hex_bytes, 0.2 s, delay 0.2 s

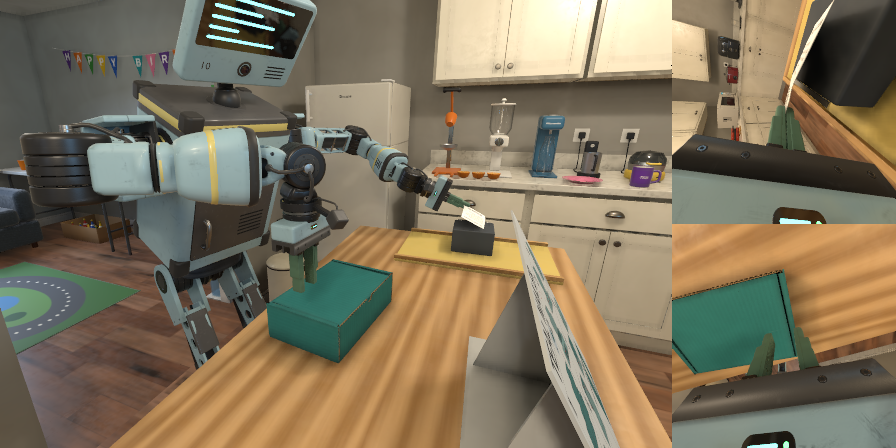R -59 286 568, 1 100 1, -50 1 -87, 28. L 435 298 1138, 87 37 -33, -35 93 12, 0. Base. Camera 1274, 0 30 95, 100 1 0

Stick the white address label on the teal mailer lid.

800800800800800800BE78027817CF800800800FFF800800800
